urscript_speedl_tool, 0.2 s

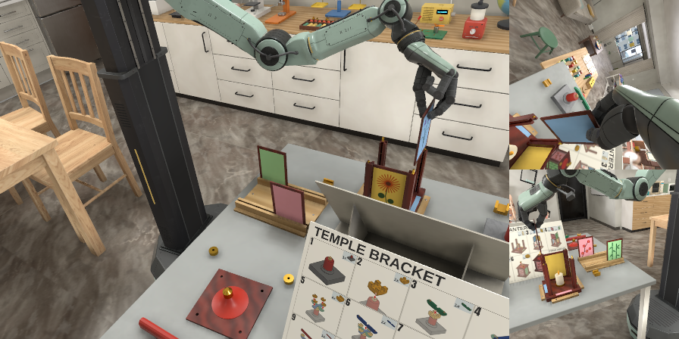R 379 501 847, -24 86 -44, 83 -5 -55, 0, tips 19 47 148, 30 65 149, 8 66 150, -13 52 67. Base. Camera 824, -7 60 80, 99 11 0

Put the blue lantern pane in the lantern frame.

speedl(in_tool([0.025, -0.005, 0.038, -0.04, 0.00, -0.07]), a=5)
rq_move(255)
set_thumb([0.000, 0.000, 0.000])
set_index([0.000, 0.000, 0.000])
set_middle([0.000, 0.000, 0.000])
set_ring([0.000, 0.000, 0.000])
set_base([0.000, 0.000, 0.00])
